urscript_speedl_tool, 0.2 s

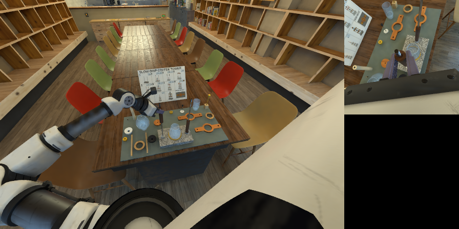R -64 446 460, 53 72 45, 64 0 -77, 20. Base. Head -32 46. Camera 1463, 0 72 69, 100 0 0

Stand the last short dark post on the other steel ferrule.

speedl(in_tool([-0.110, 0.000, 0.117, 0.00, 0.00, 0.00]), a=5)
rq_move(255)
set_base([0.000, 0.000, 0.00])
set_head([0.00, 0.00])
